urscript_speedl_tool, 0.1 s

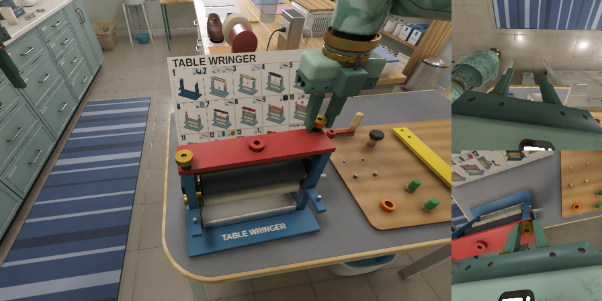R 172 249 323, 0 100 1, 99 0 13, 26. L -414 212 368, -1 100 0, 7 0 100, 54. Base. Head 7 45. Camera 499, 0 71 70, 100 0 0

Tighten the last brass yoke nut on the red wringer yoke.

speedl(in_tool([0.000, 0.000, 0.000, -0.03, -0.02, 1.96]), a=5) # right
rq_move(203) # right
speedl(in_tool([0.000, 0.000, 0.000, 0.00, 0.00, 0.00]), a=5) # left
rq_move(130) # left
set_base([0.000, 0.000, 0.00])
set_head([0.00, 0.00])
